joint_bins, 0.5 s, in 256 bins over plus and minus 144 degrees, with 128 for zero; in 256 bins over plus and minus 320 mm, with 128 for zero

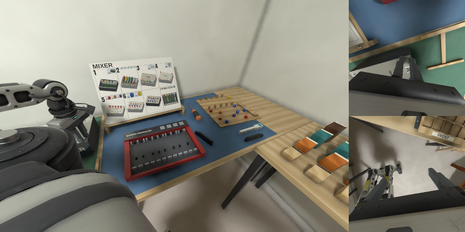R joints 34 101 -12 119 -71 104 -153, 294 -407 248, 0 0 -100, 0 -100 0, 110. L joints 77 135 -90 117 -86 77 -77, 116 556 99, 0 0 -100, -85 -53 0, 17. Torso joints 392. Base. Head 40 37. Camera 106 56 459, 61 51 -61, 64 -77 0

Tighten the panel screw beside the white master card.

128 128 128 128 128 128 128 255 126 128 128 128 129 127 185 39 128 128 128 128 128 128
